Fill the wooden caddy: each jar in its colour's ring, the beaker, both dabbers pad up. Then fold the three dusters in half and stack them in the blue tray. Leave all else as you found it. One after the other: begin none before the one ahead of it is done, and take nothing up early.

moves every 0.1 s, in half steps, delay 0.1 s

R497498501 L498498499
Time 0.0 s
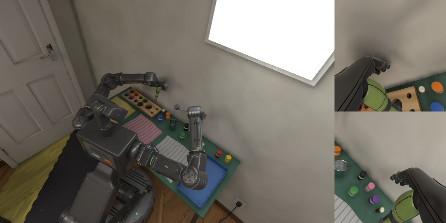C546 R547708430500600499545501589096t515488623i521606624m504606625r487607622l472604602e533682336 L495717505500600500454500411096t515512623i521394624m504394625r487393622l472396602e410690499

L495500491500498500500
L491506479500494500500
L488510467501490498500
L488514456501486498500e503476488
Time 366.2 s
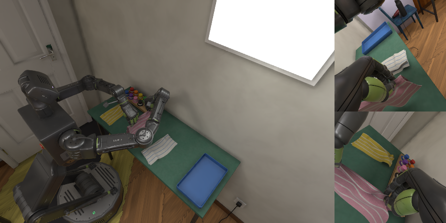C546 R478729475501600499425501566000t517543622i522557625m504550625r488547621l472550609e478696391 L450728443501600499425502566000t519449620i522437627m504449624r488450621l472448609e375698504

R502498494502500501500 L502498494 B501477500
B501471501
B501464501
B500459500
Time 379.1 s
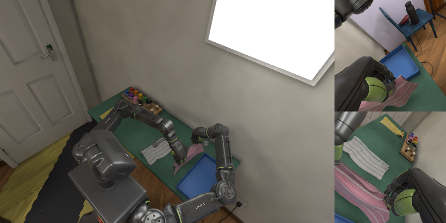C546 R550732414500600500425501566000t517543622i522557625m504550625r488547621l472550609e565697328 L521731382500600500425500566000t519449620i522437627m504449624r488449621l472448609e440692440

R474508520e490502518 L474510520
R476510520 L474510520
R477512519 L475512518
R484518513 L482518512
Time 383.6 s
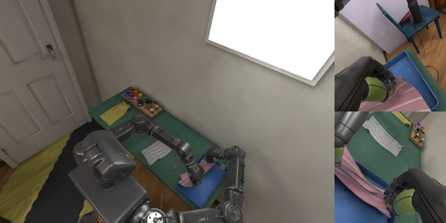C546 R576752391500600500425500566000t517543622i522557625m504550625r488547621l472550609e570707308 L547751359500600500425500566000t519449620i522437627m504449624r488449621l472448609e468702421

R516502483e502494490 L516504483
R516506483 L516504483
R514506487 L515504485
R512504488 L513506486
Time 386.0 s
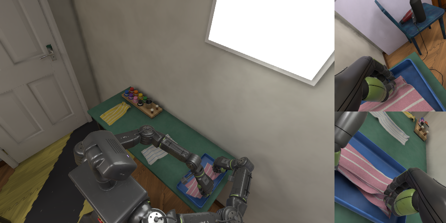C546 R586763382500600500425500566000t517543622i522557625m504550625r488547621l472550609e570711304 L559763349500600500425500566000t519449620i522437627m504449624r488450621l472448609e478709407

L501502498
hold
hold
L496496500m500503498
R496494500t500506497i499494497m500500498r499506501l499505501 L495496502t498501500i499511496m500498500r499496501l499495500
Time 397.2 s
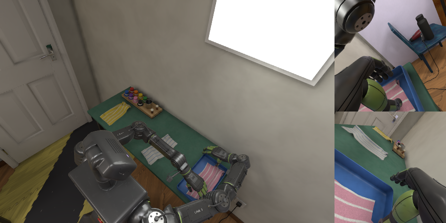C546 R578762403474594523429465561096t515488623i521604625m504606626r487606622l473601604e563716324 L549759347521596482427527563052t515487624i521420626m504419626r488419622l473417609e465716421

R496502498
hold
R496500498
R496502498
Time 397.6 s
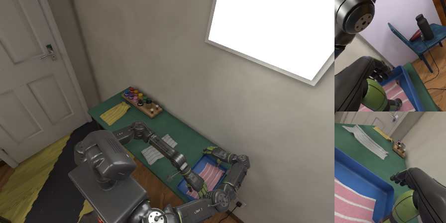C546 R578762403474594523429466561096t515488623i521604625m504606626r487606622l473601604e563716324 L549759347521596482427527563052t515487624i521420626m504419626r488419622l473417609e465716421

hold
R496496498t500499500
hold
hold
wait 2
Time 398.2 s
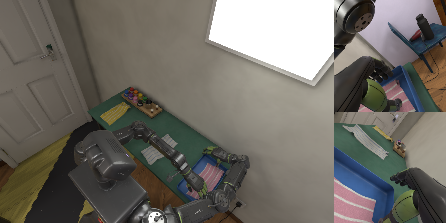C546 R578762403474594523429466561096t515487623i521604625m504606626r487606622l473601604e563716324 L549759347521596482427527563052t515487624i521420626m504419626r488419622l473417609e465716421

hold
R497498501
R497500501
R496500500
hold
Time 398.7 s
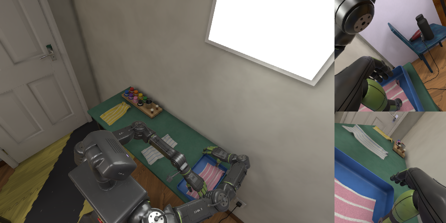C546 R578762403474594522429466562096t515487623i521604625m504606626r487606622l473601604e563716325 L549759347521596482427527563052t515487624i521420626m504419626r488419622l473417609e465716421

hold
R493500501t500501500
R490498502
R490498504
R489498506
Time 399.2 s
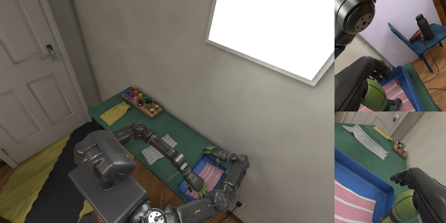C546 R577763404474594522429466562096t515487622i521604625m504606626r487606622l473601604e563716324 L549759347521596482427527563052t515487624i521420626m504419626r488419622l473417609e465716421

R487496505
R487496505
R487496505t501501501
R487496505
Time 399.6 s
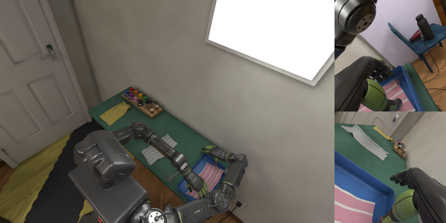C546 R575762406474594522429466561096t515488623i521604625m504606626r487606622l473602604e563717324 L549759347521596482427527563052t515487624i521420626m504419626r488419622l473417609e465716421

R487496505t501501500
R489496506
R489496506
R490498504t499500500
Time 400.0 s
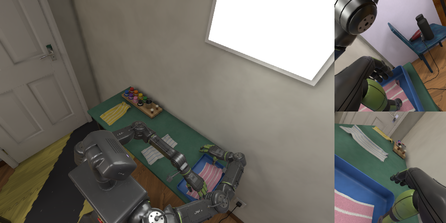C546 R573762407474594523429466561096t516489623i521604625m504606626r487606622l473602604e563717324 L549759347521596482427527563052t515487624i521420626m504419626r488419622l473417609e465716421

R492498503t499499500
R493498501
hold
hold
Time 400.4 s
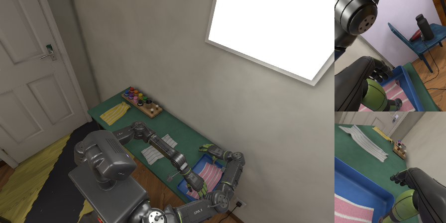C546 R573762407474594523429465562096t515488623i521604625m504606626r487606622l473602604e563718324 L549759347521596482427527563052t515487624i521420626m504419626r488419622l473417609e465716421

hold
R498494499
R498490499
R502490496
R505492493
R509494493
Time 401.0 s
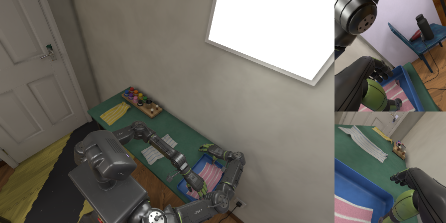C546 R573761407474594523429465561096t515488623i521604625m504606626r487606622l473602603e563717323 L549759347521596482427527563052t515487624i521420626m504419626r488419622l473417609e465716421

R509496493
R507500494
R503502497
R498502499
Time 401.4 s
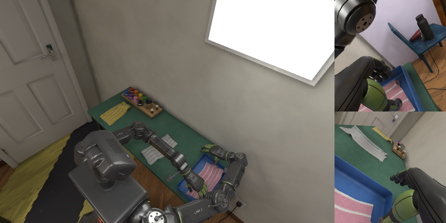C546 R576761406474594523429465561096t515488623i521604625m504606626r487606622l472602603e563716324 L549759347521596482427527563052t515487624i521420626m504419626r488419622l473417609e465716421

R496502498
R499504497
R498502499
hold
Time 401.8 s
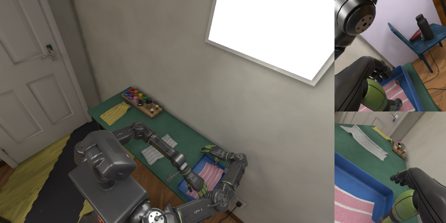C546 R576763406474594523429465562096t515488623i521604625m504606626r487606622l472603603e562717325 L549759347521596482427527563052t515487624i521420626m504419626r488419622l473417609e465716421

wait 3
R496500498
hold
R496500498
Rt500501500
R496502500
hold
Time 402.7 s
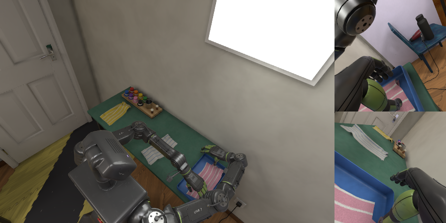C546 R576763406474594522429466562096t515488623i521604625m504606626r487606622l472603603e562717325 L549759347521596482427527563052t515487624i521420626m504419626r488419622l473417609e465716421

Rt500501500
R498500499t500500499
Rt500498499
Rt499496498
hold
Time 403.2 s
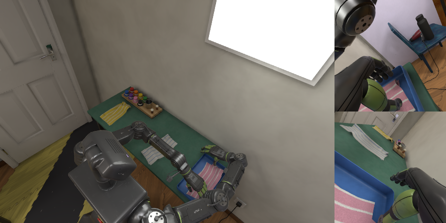C546 R576763406474594522429466562096t515486621i521604625m504606626r487606622l472603603e562717325 L549759347521596482427527563052t515487624i521420626m504419626r488419622l473417609e465716421

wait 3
R496500498
R494500500
R493500501
R490500502
R490500504t501500500
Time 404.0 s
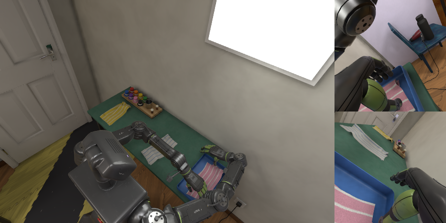C546 R575763406474594522429466562096t514484620i521604625m504606626r487606622l472603603e562717325 L549759347521596482427527563052t515487624i521420626m504419626r488419622l473417609e465716421

R490500504
R488500503t501500501
R487500505
R487498505
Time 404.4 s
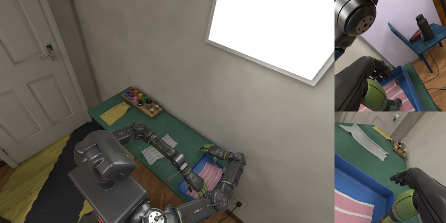C546 R573763408474594522429466562096t514482620i521604625m504606626r487606622l472603603e562718325 L549759347521596482427527563052t515487624i521420626m504419626r488419622l473417609e465716421

R487498505t501502501
R487500505
R487498505
R487498505
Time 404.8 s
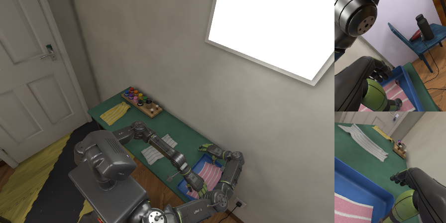C546 R572763409474594522429466562096t515482620i521604625m504606626r487606622l472603603e562718325 L549759347521596482427527563052t515487624i521420626m504419626r488419622l473417609e465716421

R489498506
R489498506
R490498504
R490498502
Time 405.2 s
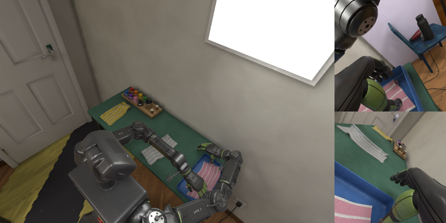C546 R570763410474594522429466562096t515483620i521604625m504606626r487606622l472603603e562719325 L549759347521596482427527563052t515487624i521420626m504419626r488419622l473417609e465716421

R493498501
Rt500501500
R496498500
Rt499501500
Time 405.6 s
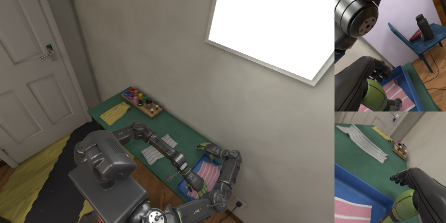C546 R569763410474594522429466562096t515483620i521604625m504606626r487606622l472603603e562719325 L549759347521596482427527563052t515487624i521420626m504419626r488419622l473417609e465716421

hold
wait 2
R497494501 L496500498
R497488501 L497500497
R496482498t500501501 L498502495
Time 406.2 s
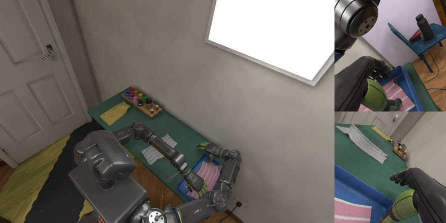C546 R569762411474594522429466562096t514483620i521604625m504606626r487606622l472603603e562718325 L549760347521596482427527563052t515487624i521420626m504419626r488419622l473417609e465716421

R496478498t501503503 L498502495
R498478499t501504503 L496504494
R497478497 L496504494
R499478493 L498504495
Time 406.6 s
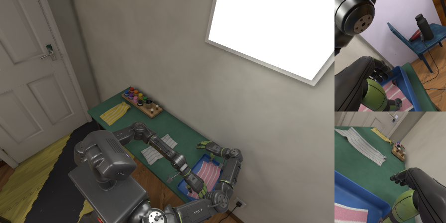C546 R569758410474594523429466562096t515488623i521604625m504606626r487606622l472603603e563717324 L549761346521596482427527563052t515487624i521420626m504419626r488419622l473417609e465717420

R501480492 L498504495
R503484488 L497506497
R503484484 L497506497
R503484484 L497506497
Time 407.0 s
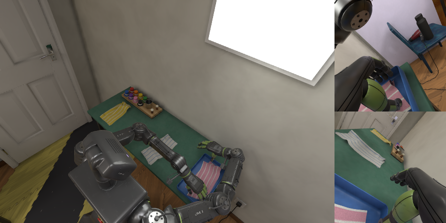C546 R570755408474594523429466562096t515488623i521604625m504606626r487606622l472603603e564716321 L549762345521596482427527563052t515487624i521420626m504419626r488419622l473417609e465718419

R502486486 L497506497
R504488486 L496504500
R503490488 L496502500
R501490492 L497502501
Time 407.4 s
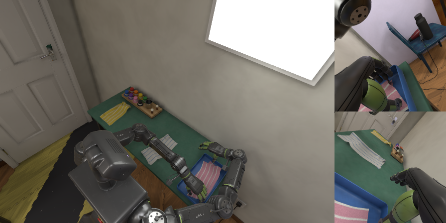C546 R571752405474594523429466562096t515488623i521604625m504606626r487606622l472603603e565716318 L549764345521596482427527563052t515487624i521420626m504419626r488419622l473417609e465719419

R499492493 L498502499
hold
hold
hold
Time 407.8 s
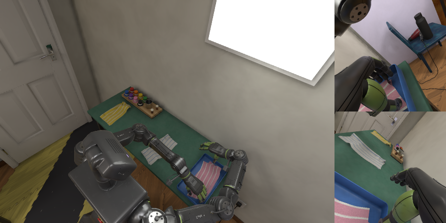C546 R572752404474594523429465562096t515488623i521604625m504606626r487606622l472603603e566716317 L549764344521596482427527563052t515487624i521420626m504419626r488419622l473417609e465720419

hold
hold
hold
hold
hold
L498500499
L498502499
hold
L498504499
L498502499
hold
hold
R498496499
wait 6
Lt500501501
L496502500
L494502504
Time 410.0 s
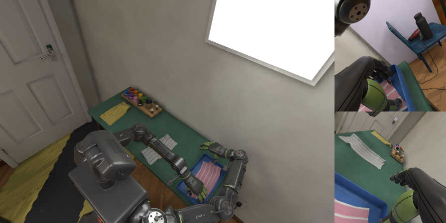C546 R572752404474594523429465562096t515488623i521604625m504606626r487606622l472603603e566716317 L549764344521596482428527563051t515486625i521420626m504419626r488419622l473417609e465720419

L495504507
L495504507
L494504508t500504500
L492504510
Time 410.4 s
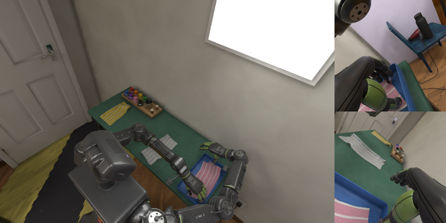C546 R572752404474594523429465562096t515488623i521604625m504606626r487606622l472603603e566716317 L548765346521596482427527563049t516483625i521420626m504419626r488419622l473417609e464720419

L491504511t500506500
L490504513
L492504514t499507500
L492506514t499507500
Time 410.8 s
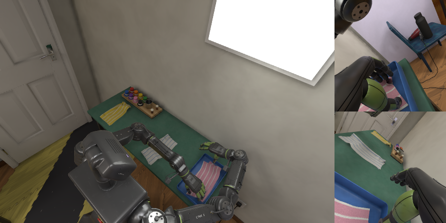C546 R572752404474594523429465562096t515488623i521604625m504606626r487606622l472603603e566716317 L547765348521596482428527563050t516484625i521420626m504419626r488419622l473417609e463720421

L492506514t499507499
L490506513t499508499
L491506511
L491506511t499508500
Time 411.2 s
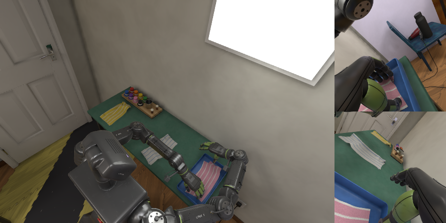C546 R572752404474594523429465562096t515488623i521604625m504606626r487606622l472603603e566716317 L546765350521596482427527563051t515486623i521420626m504419626r488419622l473417609e461719423

L493506512
L493506512
L493506510
L492506510t499508501
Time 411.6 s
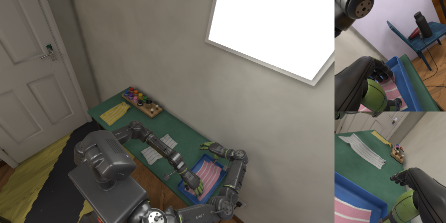C546 R572752404474594523429465562096t515488623i521604625m504606626r487606622l472603603e566716317 L545765352521596482428527563051t515486623i521420626m504419626r488419622l473417609e460719424

hold
L496506505
L497506503
hold
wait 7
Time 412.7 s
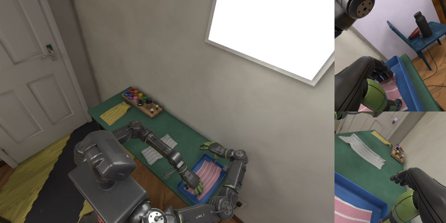C546 R572752404474594523429465562096t515488623i521604625m504606626r487606622l472603603e566716317 L545764352521596482427527563052t515487625i521420626m504419626r488419622l473417609e459719424

Lt500507501
hold
hold
hold
hold
hold
hold
Lt500506499
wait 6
Lt500505500
hold
hold
hold
Lt500505501
hold
hold
hold
Lt500505500
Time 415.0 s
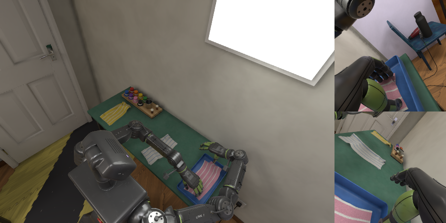C546 R572752404474594523429465562096t515488623i521604625m504606626r487606622l472603603e566716317 L545765352521596482427527563052t515487624i521420626m504419626r488419622l473417609e459719424

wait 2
Lt500504500
hold
R498498499 L497506501
R502498494 L497502501
R508498492 L497496501t500515500i500490500m500491500r500490500l500494500
R511496489 L497490501t500519499i500488500m500489500r500488500l501492500
R510496487 L497486501t500518499
R511496485 L497484503500500500500t500511498
